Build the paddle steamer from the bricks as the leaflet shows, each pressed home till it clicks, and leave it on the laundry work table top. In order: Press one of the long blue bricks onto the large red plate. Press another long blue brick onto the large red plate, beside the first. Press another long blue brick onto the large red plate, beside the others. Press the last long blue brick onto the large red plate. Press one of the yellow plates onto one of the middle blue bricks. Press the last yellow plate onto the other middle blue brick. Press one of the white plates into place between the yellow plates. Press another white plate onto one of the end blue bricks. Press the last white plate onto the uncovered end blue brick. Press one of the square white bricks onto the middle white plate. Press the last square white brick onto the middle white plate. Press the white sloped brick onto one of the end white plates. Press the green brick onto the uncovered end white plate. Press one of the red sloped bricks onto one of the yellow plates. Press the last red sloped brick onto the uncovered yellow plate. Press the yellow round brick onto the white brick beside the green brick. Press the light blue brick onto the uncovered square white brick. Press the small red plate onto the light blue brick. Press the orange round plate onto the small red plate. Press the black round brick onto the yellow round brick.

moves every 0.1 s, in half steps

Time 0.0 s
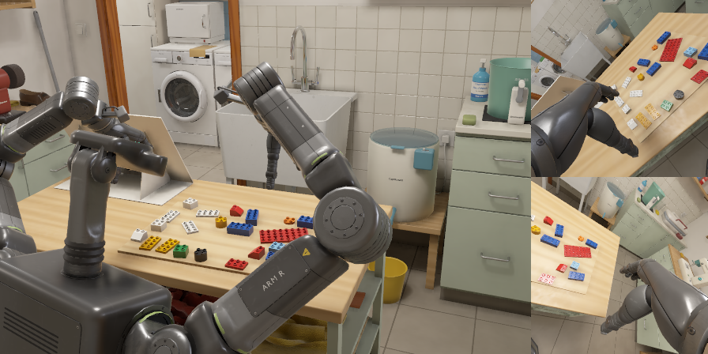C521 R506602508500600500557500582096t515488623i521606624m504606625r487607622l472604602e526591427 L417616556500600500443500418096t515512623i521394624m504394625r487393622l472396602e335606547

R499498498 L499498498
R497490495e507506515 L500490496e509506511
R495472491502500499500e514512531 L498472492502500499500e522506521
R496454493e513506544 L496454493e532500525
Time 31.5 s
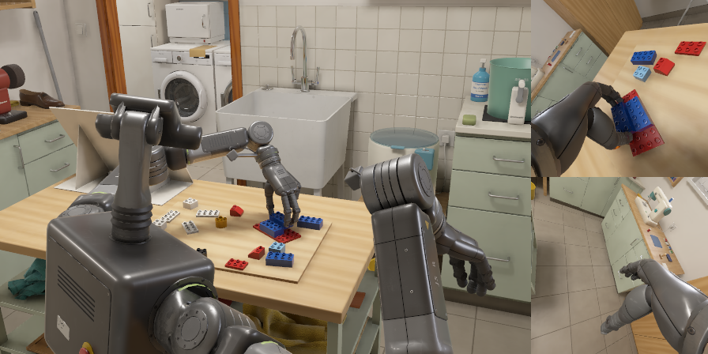C521 R556615421500600500587500549096t515488623i521606624m504606625r487607622l472604602e532621352 L503661583499600500438499578057t514489624i524417625m506417625r490457556l478458551e420618577

L496514500
L498510498
L498504498
hold
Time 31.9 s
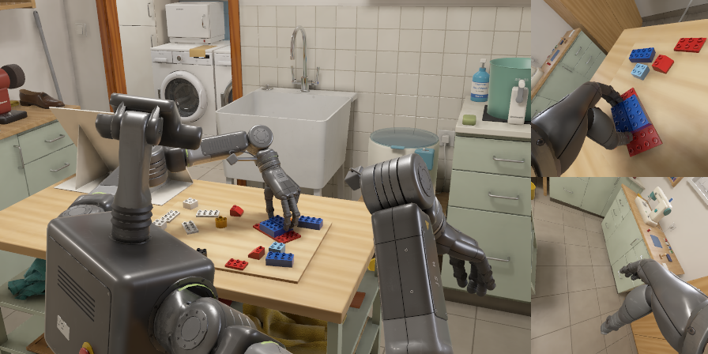C521 R557615421500600500587500549096t515488623i521606624m504606625r487607622l472604602e532621352 L503663583499600500438499578057t514489624i524417625m506417625r490457556l478458551e419619577

hold
hold
Lt505453485
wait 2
L498504500
L498514500
L498522500
L498528500
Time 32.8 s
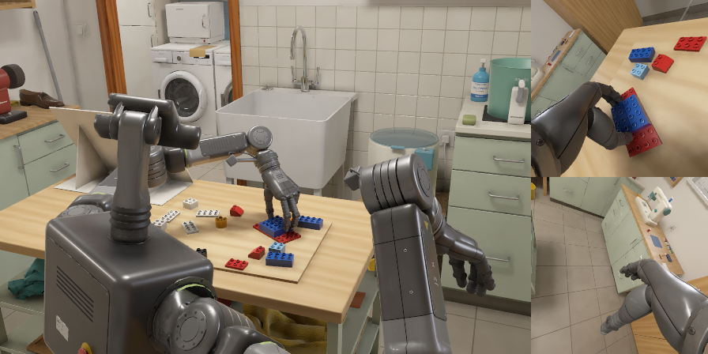C521 R556615420500600500587500549096t515488623i521606624m504606625r487607622l472604602e532621352 L503664583500600500438500578057t514489624i524418625m506417625r490457556l478458551e419620577

L498530500
L498530502
L496528502
L496530502498500502500
L496532502
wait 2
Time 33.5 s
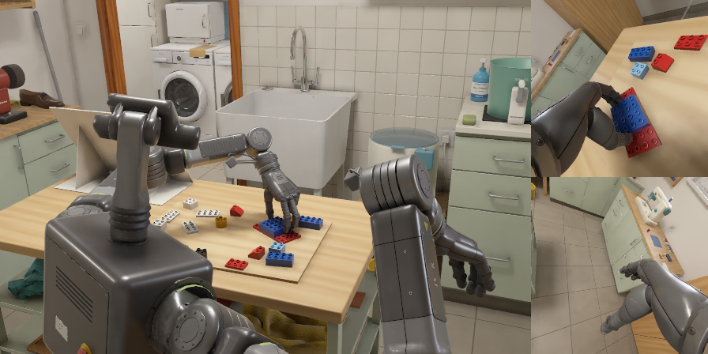C521 R556615420500600501587500549096t515488623i521606624m504606625r487607622l472604602e532621352 L503665582501600500438500578057t514490624i524418625m506418624r490457556l478458551e419621577

L496514502t502474496i499512499m500512498
L496502502t500499500i500500501m500500501
L498500502t500501500i500499500m500499500
Lt500501500i500499500m500499500
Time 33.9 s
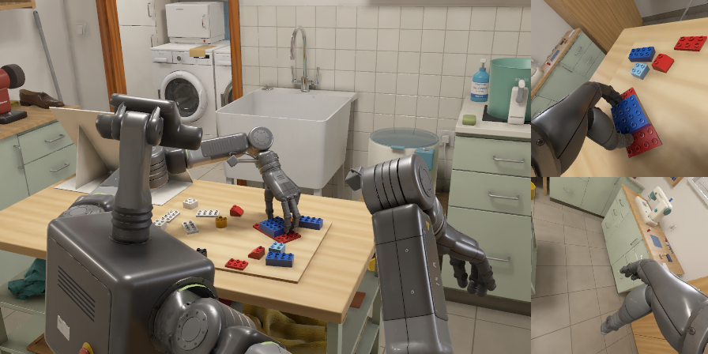C521 R557615421500600500587500549096t515488623i521606624m504606625r487607622l472604602e532622352 L503664583499600500438500578061t514493624i524416625m506416625r490457556l478458551e419621577

L496498500t500501500i500499500m500499500
L496492500500500498500t500502500i500498500m500498500
L496480500493500491500t501508500i500492500m500491500r500500503l500501502
L496468502484500485500t501506500r500501504l501502505
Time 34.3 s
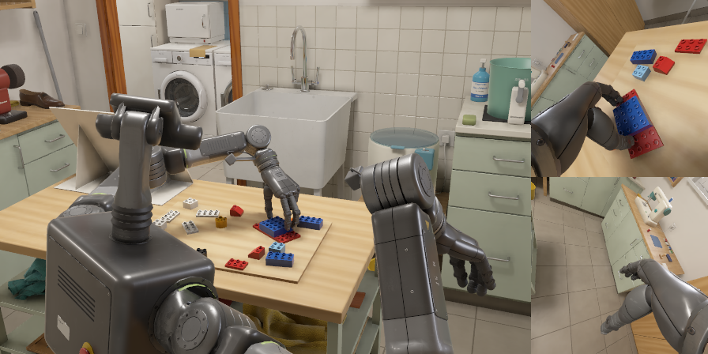C521 R557615421500600500587500549096t515488623i521606624m504606625r487607622l472604602e532621352 L503662583504600496438505578072t514498624i524411625m506410625r490458557l478459553e418621577

L494468503t501502500i500497500m500496500r500502507l500501504
L498472498496500496500t501498500i500501500m500501500
L513482485i500502500m500503500r500499503l500500502
L527490471t500498500r500500502e516490494
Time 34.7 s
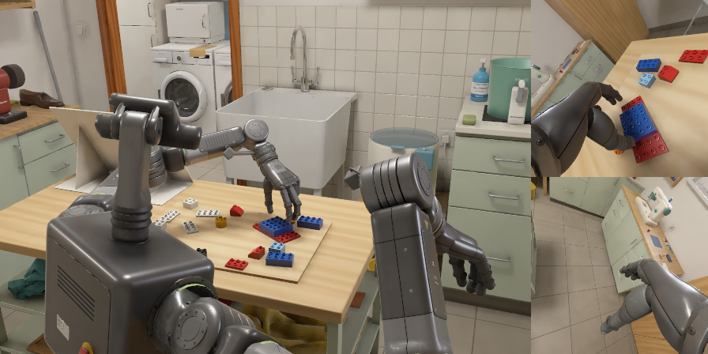C521 R556615421500600500587500549096t515488623i521606624m504606625r487607622l472604602e532621352 L504657581506599492438510578072t515497624i524410625m506409625r490459563l478460557e418621577

L535498464r500500502
L531502467l500500502
L518504478r500500501
Lr500501501l501500501
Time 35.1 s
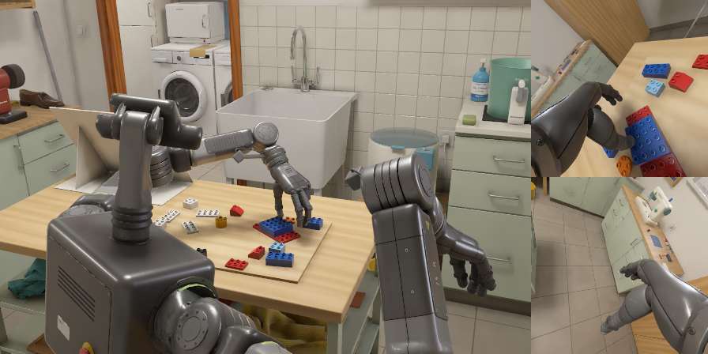C521 R557615421500600500587500549096t515488623i521606624m504606625r487607622l472604602e532621352 L510658575506600492438510578071t515496624i524410625m506410625r490459565l478460559e422620576

hold
Ll501501501
hold
hold
L498506500
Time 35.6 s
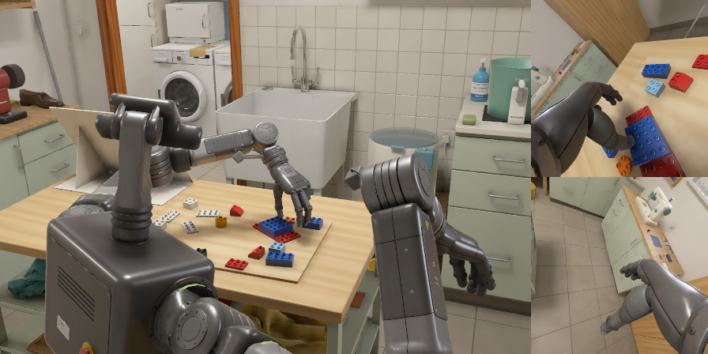C521 R557615421500600500587500549096t515488623i521606624m504606625r487607622l472604602e532621352 L510658575506600492438510578071t515496624i524410625m506410625r490460566l479461560e422620576

L498522500
L498532500
L498532500
L496534500
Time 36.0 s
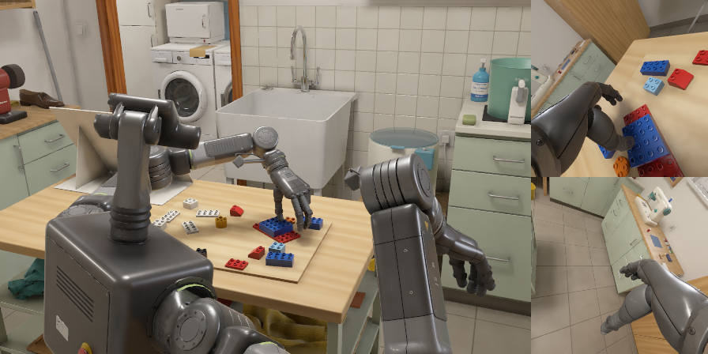C521 R556615420500600501587500549096t515488623i521606624m504606625r487607622l472604602e532621352 L510660575507600494438509578072t515497624i524410625m506410625r490460566l479461560e422621576

L496536502
L496536504496500500500t501498501
hold
L496536504
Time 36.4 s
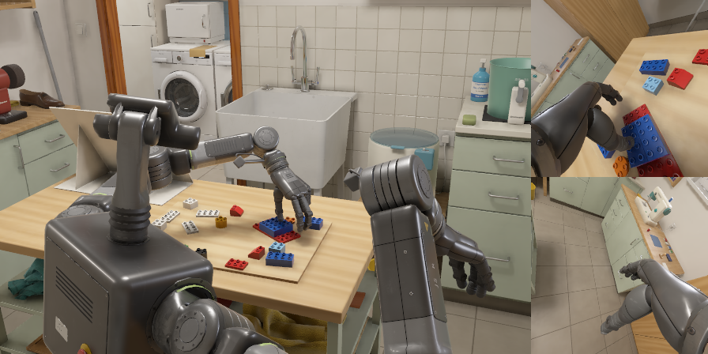C521 R556615420500600501587500549096t515488623i521606624m504606625r487607622l472604602e532621352 L510661575506600495438507578072t514497624i524410625m506410625r490460566l479461560e423621576

Lt502497501
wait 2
L496524504t503497502
L496512504
L496508504t503497501
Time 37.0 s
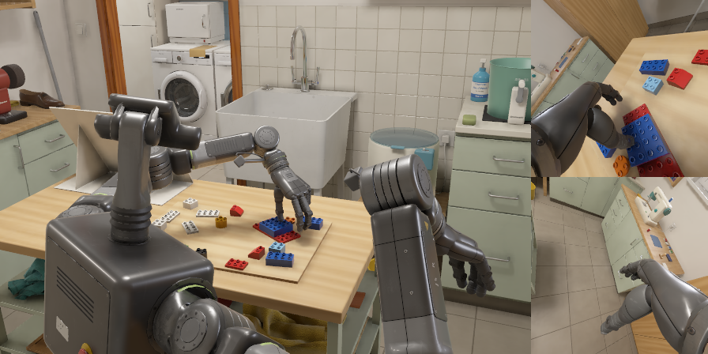C521 R556615420500600500587500549096t515488623i521606624m504606625r487607622l472604602e532621353 L510660575505600495438507578070t515496625i524410625m506410625r490460566l479461560e423621576

L498504502
L496498500t502498500
L496490498t502500500i500499500m500499500
L495476494498496498500
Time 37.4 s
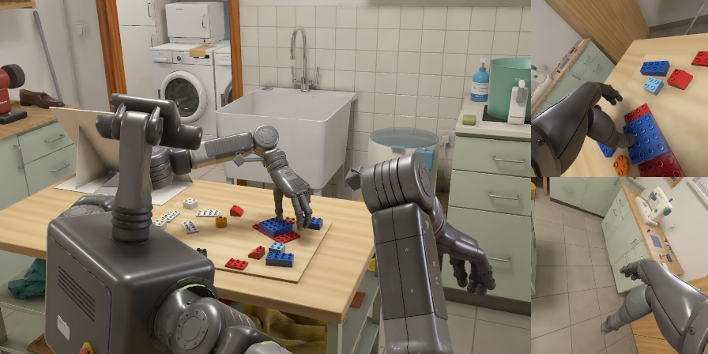C521 R557615421500600500587500549096t515488623i521606624m504606625r487607622l472604602e532621353 L510659575505600493438509578069t517495625i524410625m506410625r490460566l479461560e422621576

L495466486500492498500t499502500
L490470461502480500500t498502499
L483482433502466504500t498502499e442476508
L477492410505452506500e430466505
